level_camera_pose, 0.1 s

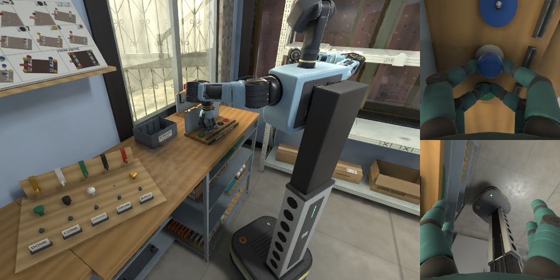R 479 405 1244, 0 100 0, 98 0 -20, 112, tips 19 -66 131, 19 66 131, -19 66 131, -19 -66 131. L -18 619 1161, 0 100 0, 87 0 -49, 27, tips 19 22 131, 19 -22 131, -19 -7 126, -19 6 126. Base. Camera 676, 0 52 86, 100 0 0
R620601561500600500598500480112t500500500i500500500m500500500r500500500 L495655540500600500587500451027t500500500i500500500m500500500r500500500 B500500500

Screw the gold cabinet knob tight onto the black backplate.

L494655543500600500542500409012t500487496i500520492m500504498r500496498
